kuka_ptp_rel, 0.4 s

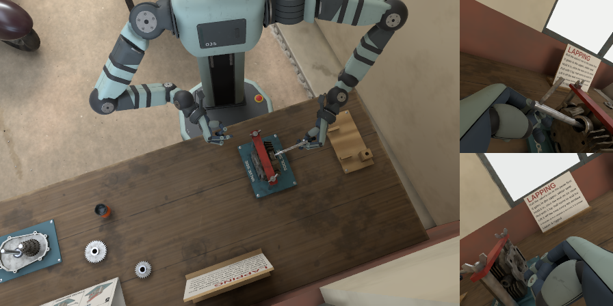R joints 50 45 57 131 -67 25 -70, 377 -14 101, 28 95 -17, 96 -29 -1, 0, tips 17 37 67, 15 40 104, 5 37 62, -8 34 55. L joints 112 74 14 121 -35 0 -27, 443 207 110, 20 -93 -30, -97 -23 9, 0, tips 12 -52 97, 19 -36 103, 4 -25 95, -9 -37 46. Torso joints 769. Base. Camera 834 -45 1335, -31 2 -95, 13 99 -2

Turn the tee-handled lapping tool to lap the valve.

R: PTP_REL {A1 0.01, A2 0.07, A3 0.16, A4 -0.25, A5 0.32, A6 -0.02, A7 0.42}
L: PTP_REL {A1 22.98, A2 -4.52, A3 -0.54, A4 4.04, A5 41.25, A6 -1.04, A7 52.86}
